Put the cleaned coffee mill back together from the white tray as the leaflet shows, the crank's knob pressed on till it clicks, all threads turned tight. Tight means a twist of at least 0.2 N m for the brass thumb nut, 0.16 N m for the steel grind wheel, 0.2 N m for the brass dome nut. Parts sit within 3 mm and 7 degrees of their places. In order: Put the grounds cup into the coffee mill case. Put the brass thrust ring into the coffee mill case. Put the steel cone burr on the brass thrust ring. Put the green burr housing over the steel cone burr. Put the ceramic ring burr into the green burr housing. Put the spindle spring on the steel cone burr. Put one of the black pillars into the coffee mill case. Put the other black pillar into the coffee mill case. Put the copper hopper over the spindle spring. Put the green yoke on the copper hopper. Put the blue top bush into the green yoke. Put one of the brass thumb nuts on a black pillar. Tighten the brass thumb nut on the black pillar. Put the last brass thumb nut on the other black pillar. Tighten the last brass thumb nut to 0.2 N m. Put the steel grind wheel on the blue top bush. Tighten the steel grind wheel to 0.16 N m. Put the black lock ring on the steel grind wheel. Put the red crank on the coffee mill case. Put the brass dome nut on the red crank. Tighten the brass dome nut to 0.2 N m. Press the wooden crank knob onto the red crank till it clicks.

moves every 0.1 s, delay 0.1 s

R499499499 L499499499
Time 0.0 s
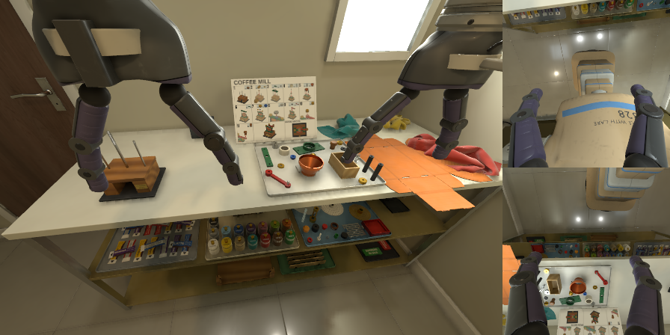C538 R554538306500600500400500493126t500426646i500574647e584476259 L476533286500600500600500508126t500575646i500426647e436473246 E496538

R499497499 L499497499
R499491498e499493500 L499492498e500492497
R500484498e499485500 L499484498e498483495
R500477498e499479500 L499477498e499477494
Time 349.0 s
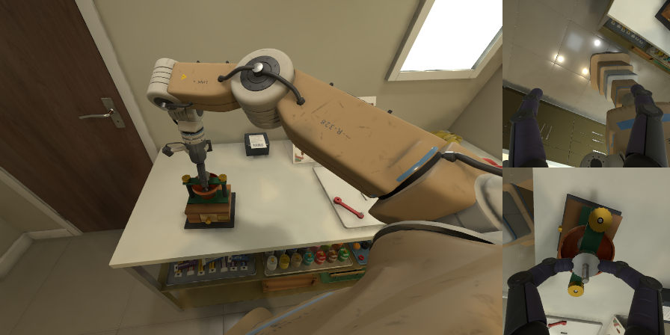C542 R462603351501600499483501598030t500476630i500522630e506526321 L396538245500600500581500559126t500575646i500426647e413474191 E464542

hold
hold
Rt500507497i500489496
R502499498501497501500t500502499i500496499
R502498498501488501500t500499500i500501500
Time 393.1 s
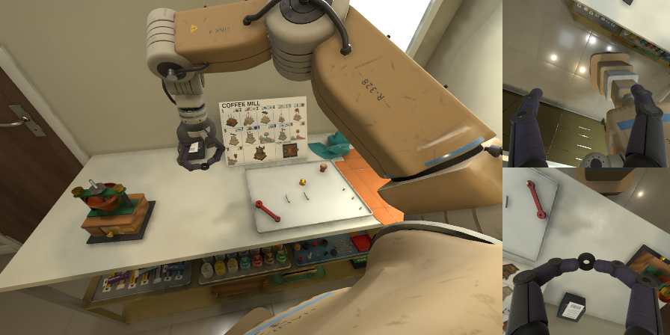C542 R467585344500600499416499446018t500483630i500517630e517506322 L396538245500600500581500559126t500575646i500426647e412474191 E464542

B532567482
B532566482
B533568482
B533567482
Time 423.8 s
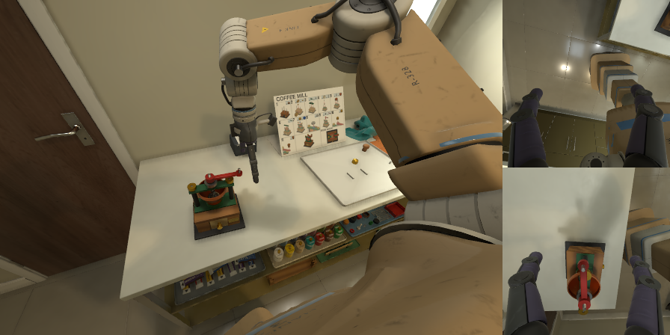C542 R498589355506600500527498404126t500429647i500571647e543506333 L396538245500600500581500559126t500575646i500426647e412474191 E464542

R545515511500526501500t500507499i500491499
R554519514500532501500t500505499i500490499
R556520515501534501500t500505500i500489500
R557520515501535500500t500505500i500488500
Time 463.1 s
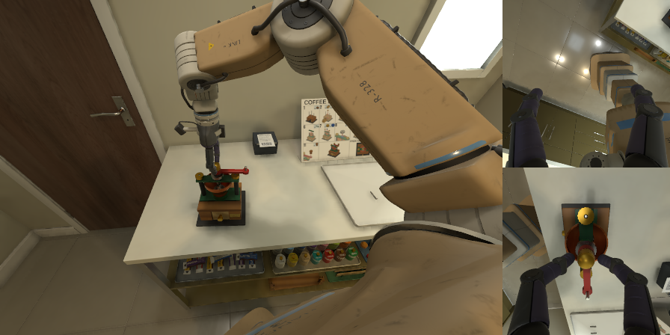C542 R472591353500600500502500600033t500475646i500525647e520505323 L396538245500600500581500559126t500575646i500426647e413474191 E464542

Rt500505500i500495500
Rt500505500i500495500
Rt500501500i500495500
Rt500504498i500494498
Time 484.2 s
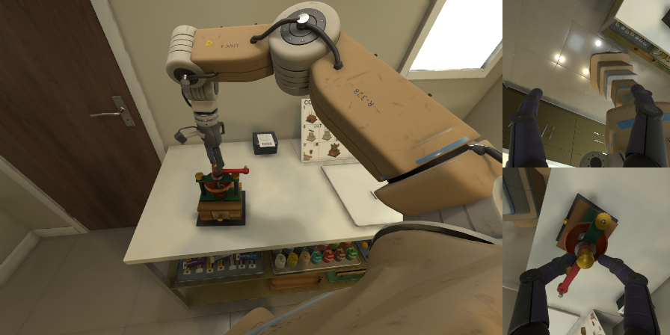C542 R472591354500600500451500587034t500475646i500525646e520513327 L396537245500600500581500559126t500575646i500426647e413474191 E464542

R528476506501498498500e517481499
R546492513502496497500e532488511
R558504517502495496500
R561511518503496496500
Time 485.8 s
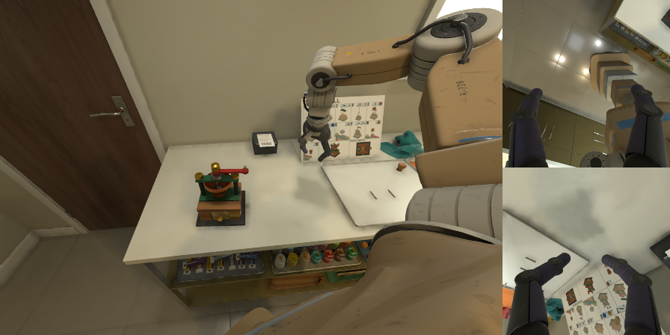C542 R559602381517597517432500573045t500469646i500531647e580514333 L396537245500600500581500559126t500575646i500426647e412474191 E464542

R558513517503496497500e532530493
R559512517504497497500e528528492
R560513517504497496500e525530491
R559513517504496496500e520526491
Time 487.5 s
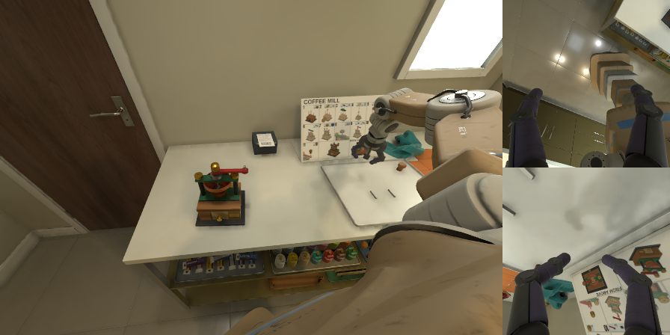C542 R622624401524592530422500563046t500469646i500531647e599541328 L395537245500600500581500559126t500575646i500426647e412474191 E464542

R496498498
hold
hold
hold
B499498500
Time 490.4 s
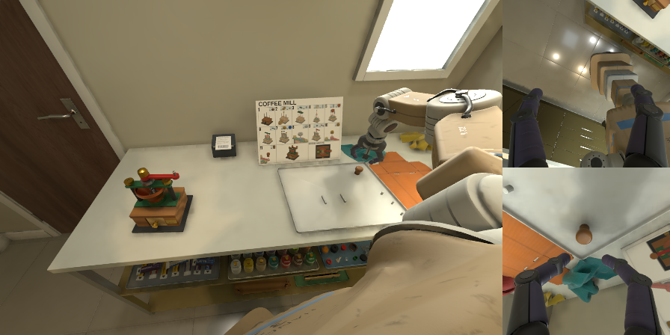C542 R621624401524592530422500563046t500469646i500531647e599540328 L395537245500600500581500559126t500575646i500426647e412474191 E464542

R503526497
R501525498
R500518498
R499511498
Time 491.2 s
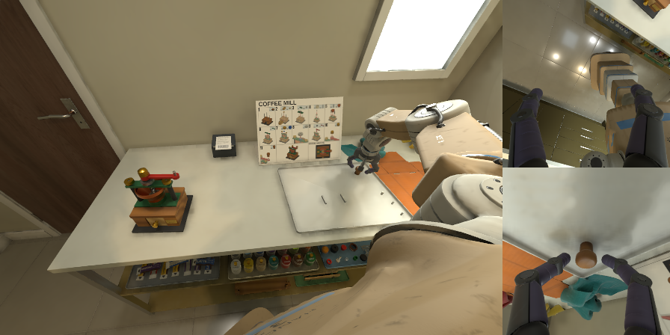C542 R622638400524592530422500563046t500469646i500531647e596547330 L395537245500600500581500559126t500575646i500426647e412474191 E464542

hold
hold
R501497498 L500499498
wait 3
Rt500504500i500495500
hold
Rt500504500i500495500
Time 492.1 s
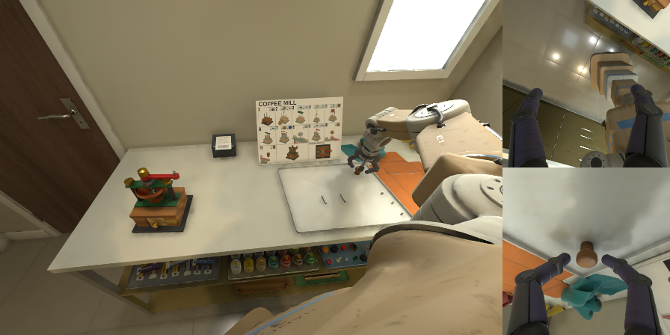C542 R623637400524592530422500563044t500469646i500530647e596547330 L395537245500600500581500559126t500575646i500426647e412474191 E464542

Rt500504500i500495500
Rt500504500i500495500
Rt500504500i500495500
Rt500504500i500495500
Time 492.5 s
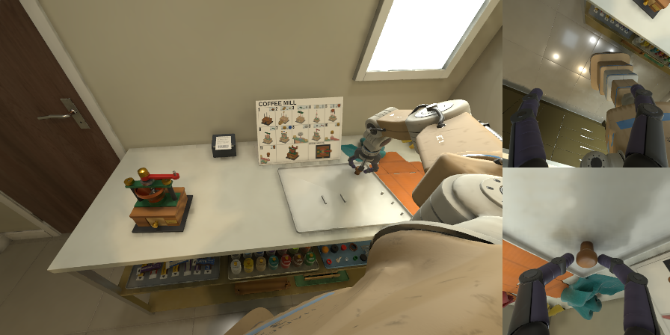C542 R623637400524592530422500563032t500475646i500524647e596547330 L395537245500600500581500559126t500575646i500426647e412474191 E464542

Rt500504500i500495500
Rt500505499i500492498
Rt500516494i500475489
Rt500527487i500461478
Rt500530485i500459475
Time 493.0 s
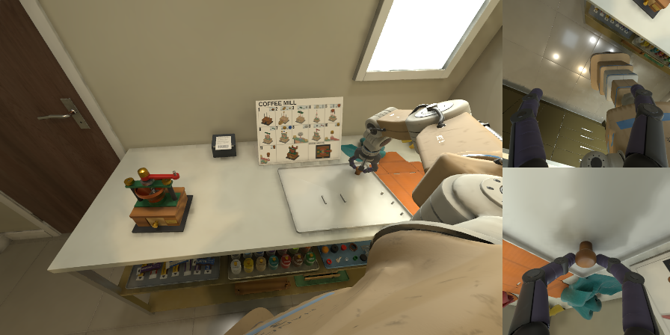C542 R623637400524592530422500563026t500478646i500520646e596547330 L395537245500600500581500559126t500575646i500426647e412474191 E464542

R500495498t500530485i500459475
R500491498
R496488497t500529486
R490488495500499499500
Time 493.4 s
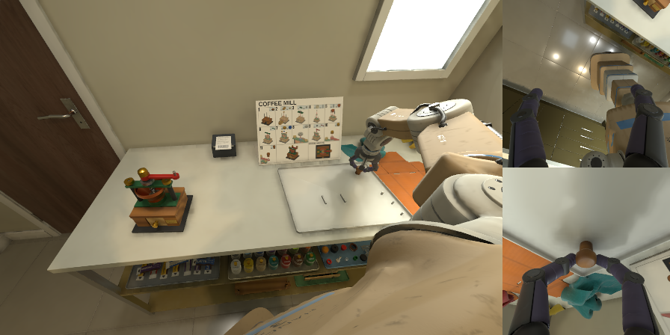C542 R623636400524592531422500563023t500479645i500519646e597546330 L395537245500600500581500559126t500575646i500426647e412474191 E464542

R478487492500495500500
R462484487500492500500
R449481483500489500500
R442478481500487500500
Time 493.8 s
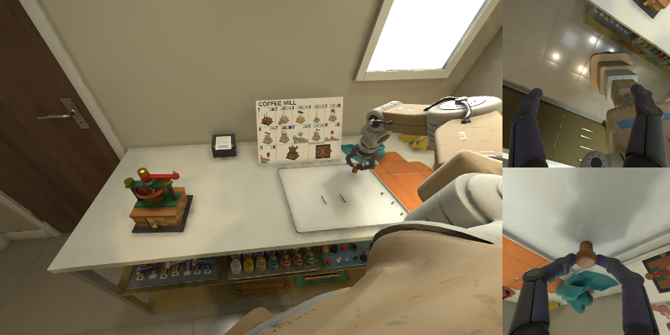C542 R614631397523592532418500558023t500479645i500519646e602543326 L395537245500600500581500559126t500575646i500426647e412474191 E464542

R440478481500487500500
R440478481500487501500
R438478481499487501500
R440479480499487500500
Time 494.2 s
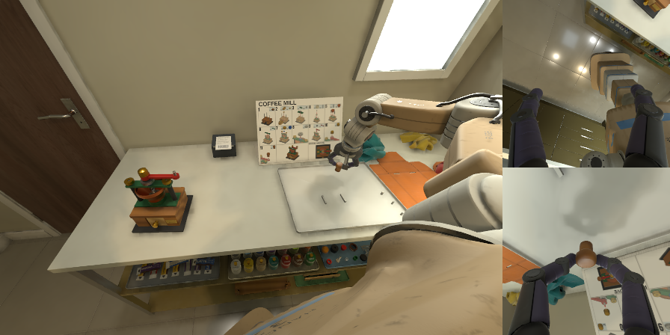C542 R589623390517592537409500542023t500479645i500519646e606541323 L395537245500600500581500559126t500575646i500426647e412474191 E464542

R440479480499487500500
R439478480499487500500
R438478480499487501500e472484519
R438479480499487501500e468476519
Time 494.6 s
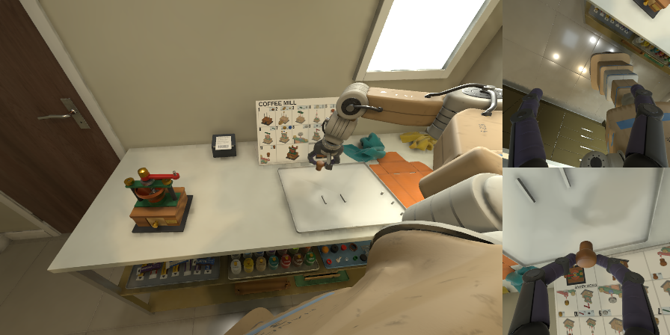C542 R565614383510592539403500524023t500479645i500519646e600538328 L396537245500600500581500559126t500575646i500426647e412474191 E464542

R439479480499487500500e463470518
R440479480499487500500e458469516
R440478480499488500500e456471513
R441478481499489500500e454470509
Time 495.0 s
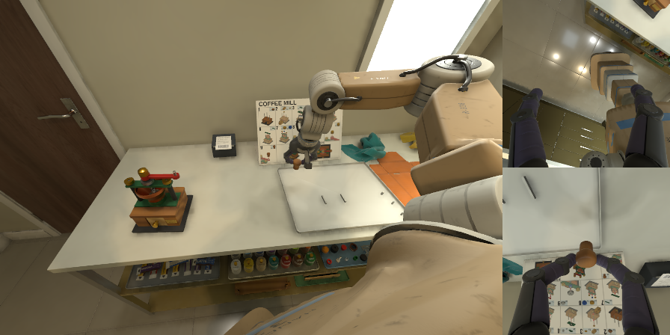C542 R539606375502592540400500505023t500479645i500519646e585526335 L396537245500600500581500559126t500575646i500426647e413474191 E464542

R439478481499489501500e451471505
R439478480500489501500e451476502
R441479480500489500500e451478498
R441478481499489500500e450476493
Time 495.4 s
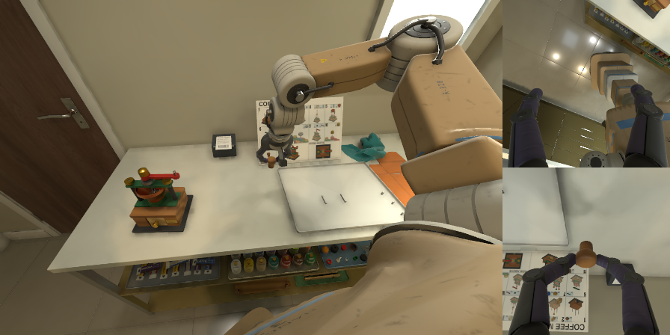C542 R514597368496592539401500490023t500479645i500519646e566515337 L396537245500600500581500559126t500575646i500426647e413474191 E464542

R441479482499489500500e452480490
R441479481500489501500e454486488
R441478481500489501500e454490486
R440477481500489501500e454491483
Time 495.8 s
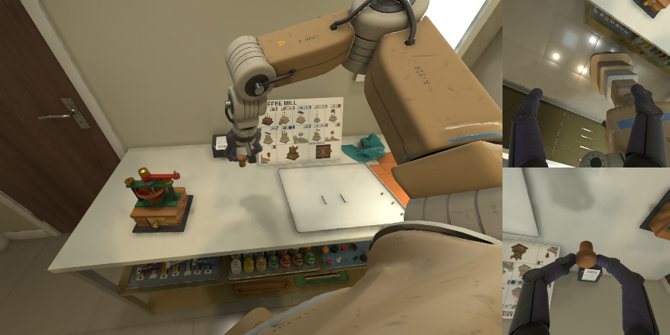C542 R489589361491592538403501474023t500479645i500519646e546506333 L396537245500600500581500559126t500575646i500426647e413474191 E464542

R440478482500489501500
R442479482500490501500
R442479482500489501500
R443480482500488500500
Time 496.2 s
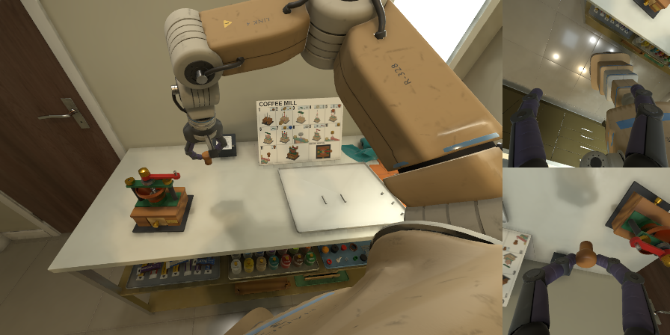C542 R464581353485592535408500460023t500479645i500519646e527503325 L396537245500600500581500559126t500575646i500426647e413474191 E464542

R452489485501490501500
R469506490501495501500
R486513496
R496508499
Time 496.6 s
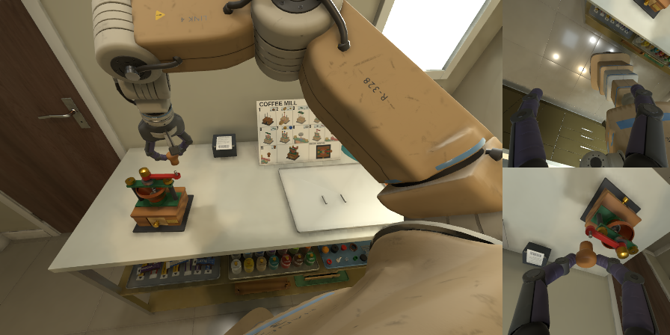C542 R444577347480592533414500448023t500479645i500519646e511505315 L396537245500600500581500559126t500575646i500426647e414474191 E464542

hold
hold
hold
hold
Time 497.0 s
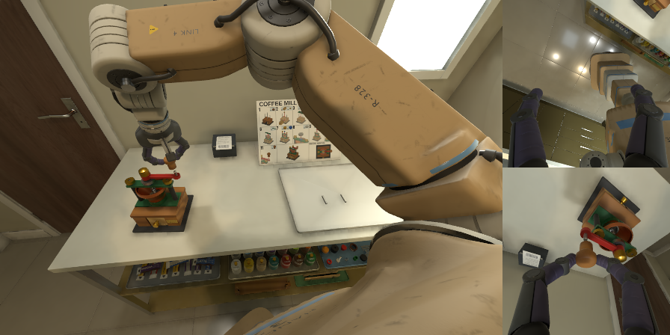C542 R442580347480592533414500448023t500479645i500519646e510507315 L396537245500600500581500559126t500575646i500426647e413474191 E464542

R502499500
R504500501
R504500501
hold
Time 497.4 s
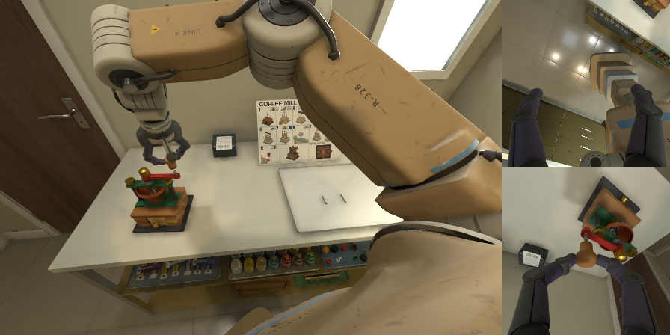C542 R443580347480592533414500448023t500479645i500519646e510507315 L396537245500600500581500559126t500575646i500426647e413474191 E464542

hold
R501506500
R501513500500499501500
R501514500
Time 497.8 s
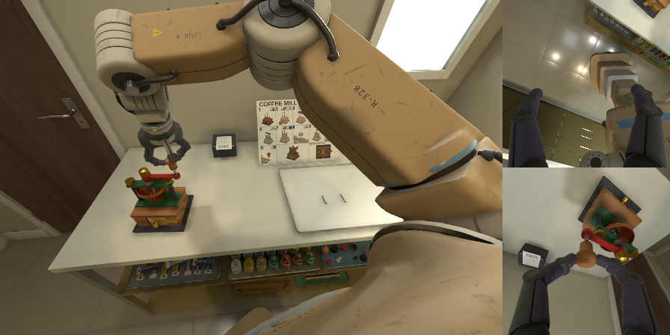C542 R443582347480592533415500448023t500479645i500519646e510507316 L396537245500600500581500559126t500575646i500426647e413474191 E464542

R502508500
R502504500
Re497499497
hold
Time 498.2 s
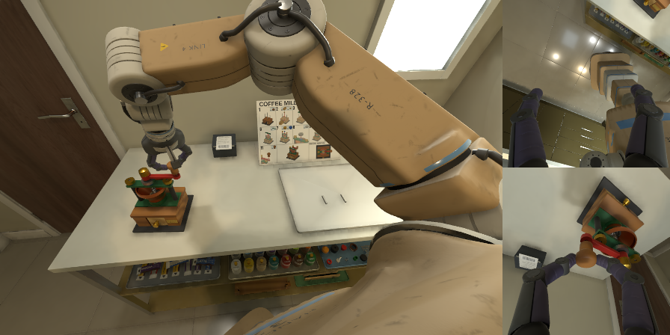C542 R443586347479592533415499447023t500479645i500519646e510510318 L396537245500600500581500559126t500575646i500426647e413474191 E464542

R502498499
hold
hold
R502504500
R502509499
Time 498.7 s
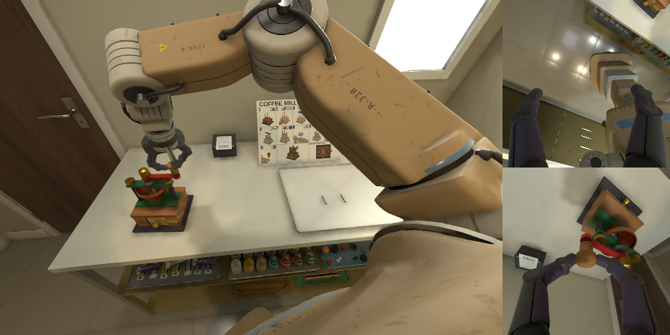C542 R443585347479592533415499447023t500479645i500519646e510509317 L396537245500600500581500559126t500575646i500426647e413474191 E464542

R502509499
R502506500
R502506499
R502508499500500499500
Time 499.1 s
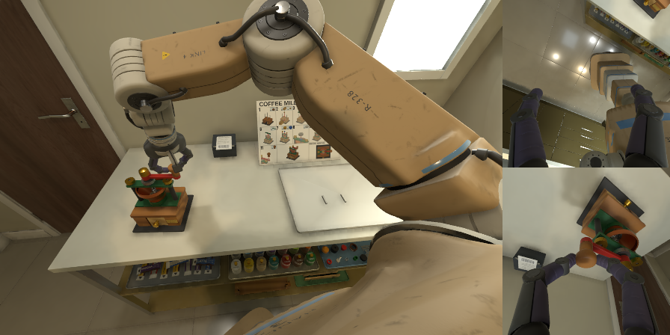C542 R443588348479592534415499448023t500479645i500519646e510510318 L396537245500600500581500559126t500575646i500426647e413474191 E464542

hold
hold
hold
hold
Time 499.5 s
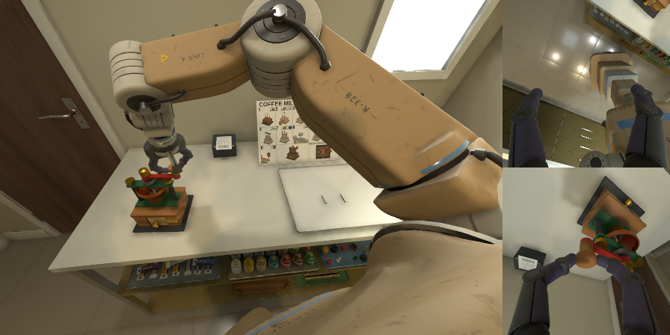C542 R442589348479592534415500448023t500479645i500519645e510511318 L396537245500600500581500559126t500575646i500426647e413474192 E464542

R502504499
R502502499
R502499499
R502497499
hold
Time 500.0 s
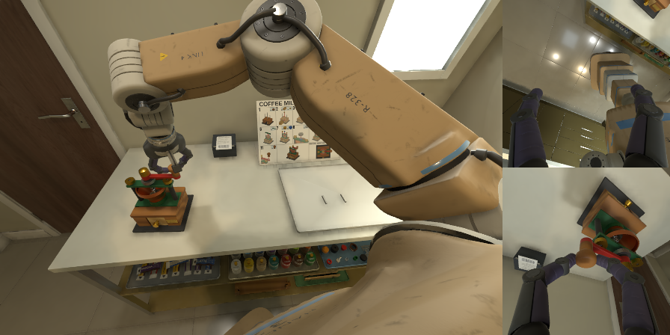C542 R443588348479592534415500448023t500479645i500519646e510510317 L396537245500600500581500559126t500575646i500426647e413474191 E464542

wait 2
Rt500522491i500467484
Rt500508497i500488496
Rt500499500i500501500
Rt500497500i500503500
Rt500495500i500504500
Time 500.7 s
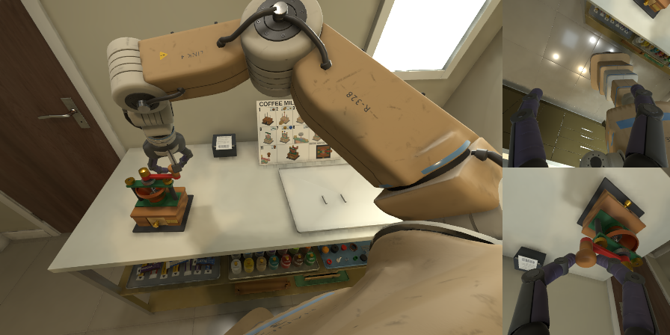C542 R443588347479592533415500448027t500477645i500521646e510510317 L396537245500600500581500559126t500575646i500426647e413474191 E464542

Rt500483500i500517500
Rt500485500i500517500
R502499500t500490500i500512500
hold
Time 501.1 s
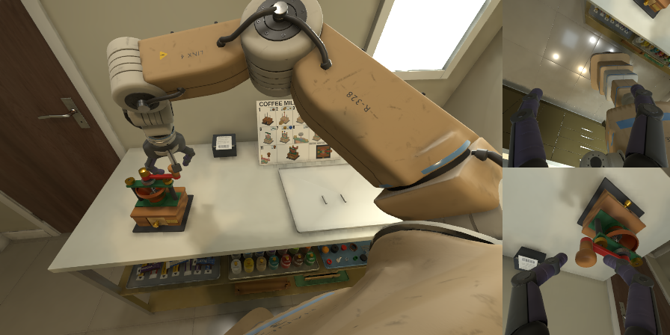C542 R443588347479592533415500448056t500462645i500535646e510510317 L396537245500600500581500559126t500575646i500426647e413474191 E464542

hold
R502497499
R502487499
R503476497
R507470490
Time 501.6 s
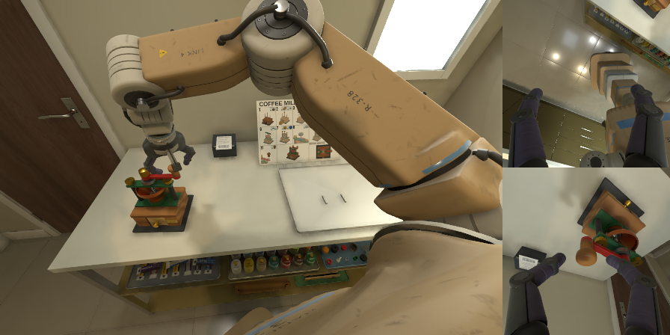C542 R443586347479592534415500448059t500462645i500537646e510509317 L396537245500600500581500559126t500575646i500426647e413474191 E464542

R512469482
R517475475
R520480471500500500500e516479496
R518485474e514479493
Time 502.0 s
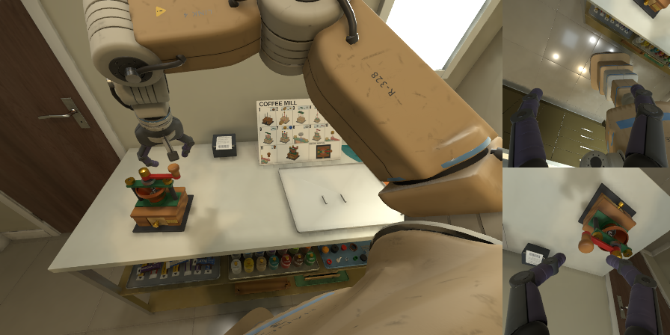C542 R446575341479592534415500447059t500462645i500537646e515502315 L396537245500600500581500559126t500575646i500426647e413474191 E464542

R514490480e509486494
R509495489
hold
hold
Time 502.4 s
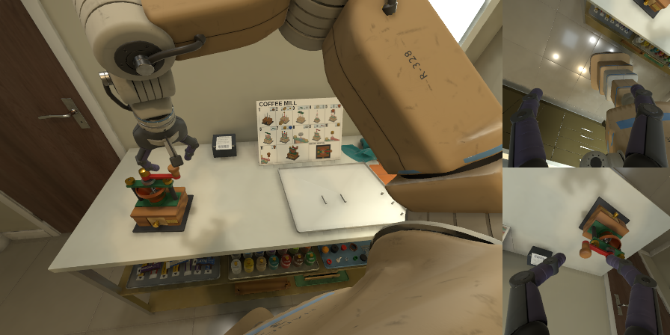C542 R452570333479592534415500447059t500462645i500537646e519495314 L396537245500600500581500559126t500575646i500426647e413474191 E464542

hold
hold
hold
R501499499
R501499498
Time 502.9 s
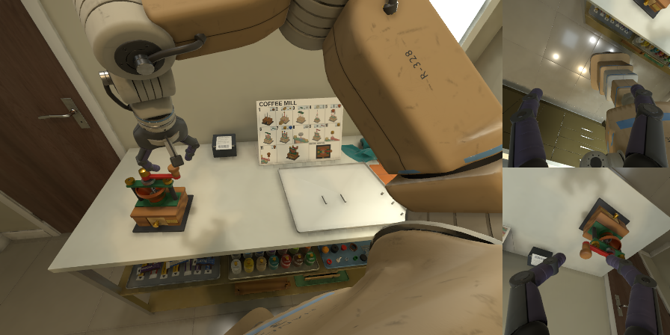C542 R452570333479592534415500447059t500462645i500537646e519495314 L396537245500600500581500559126t500575646i500426647e413474191 E464542

hold
hold
hold
hold
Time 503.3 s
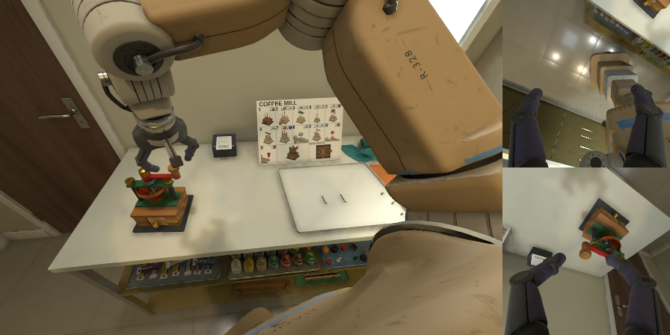C542 R452571332479592534415500447059t500462645i500537646e519495313 L396537245500600500581500559126t500575646i500426647e413474191 E464542

hold
hold
hold
hold
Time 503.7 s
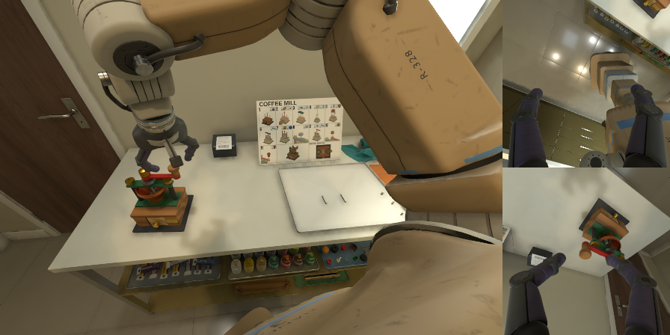C542 R452571332479592534415500447059t500462645i500537646e519495313 L396537245500600500581500559126t500575646i500426647e413474191 E464542

hold
hold
hold
hold
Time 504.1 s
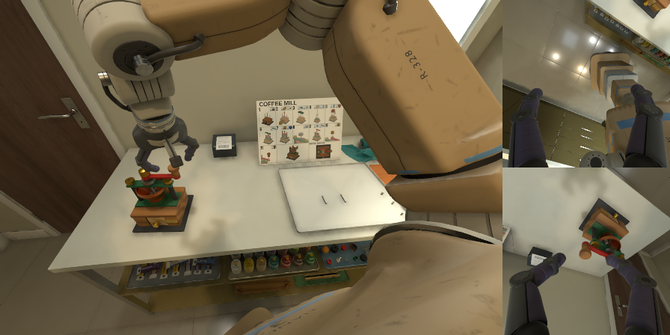C542 R452571332479592534415500447059t500462645i500537646e519495313 L396537245500600500581500559126t500575646i500426647e413474191 E464542

done
